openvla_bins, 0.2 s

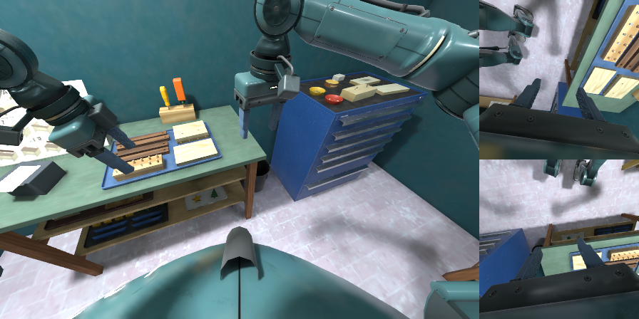R 45 -73 376, -4 67 74, -90 30 -32, 68. L -255 -9 364, 23 57 79, -36 -71 61, 70. Base. Head 0 45. Camera 518, 0 -71 -71

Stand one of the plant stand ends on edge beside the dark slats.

172 132 128 136 96 94 75 122 122 125 131 110 155 79 128 128 128 128 128
